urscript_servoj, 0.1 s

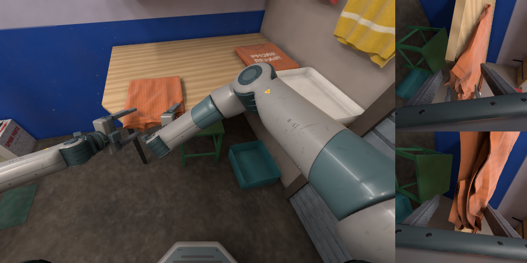R joints 85 -9 -126 90 -154 92 33, 694 86 779, 90 -15 -42, 43 8 90, 103. L joints 35 65 -64 120 -6 -27 -3, 637 266 808, 83 -42 -36, 43 8 90, 95. Torso joints 629. Base. Head 0 50. Camera 132 3 1350, 64 0 -77, 0 -100 0
servoj([1.4810, -0.1501, -2.2066, 1.5720, -2.6871, 1.6063, 0.5673]) # right
rq_move(49) # right
servoj([0.6089, 1.1408, -1.1165, 2.1026, -0.1002, -0.4757, -0.0535]) # left
rq_move(67) # left
set_torso([0.629])
set_base([0.000, 0.000, 0.0000])
set_head([0.0000, 0.8726])

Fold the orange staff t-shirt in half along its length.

servoj([1.4893, -0.1450, -2.2018, 1.6130, -2.6821, 1.6357, 0.5772]) # right
rq_move(65) # right
servoj([0.6089, 1.1434, -1.1165, 2.1118, -0.0981, -0.4822, -0.0534]) # left
rq_move(80) # left
set_base([0.000, 0.000, -0.0002])
